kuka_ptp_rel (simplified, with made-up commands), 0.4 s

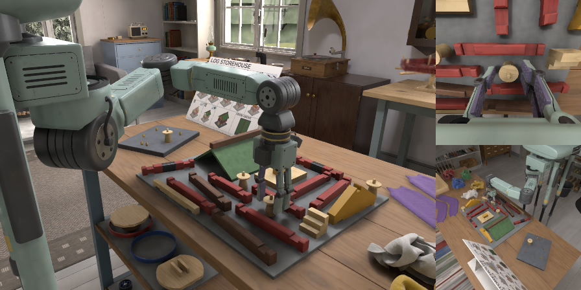R joints -40 99 85 125 80 89 -85, 588 -152 849, 0 0 -100, 2 -100 0, 50. Torso joints 618. Base. Camera 65 -613 1253, 58 73 -37, 78 -62 0

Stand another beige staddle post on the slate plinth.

PTP_REL {A1 0.06, A2 -0.11, A3 0.10, A4 0.04, A5 0.17, A6 -0.02, A7 -0.09}
GRIP(24.2)
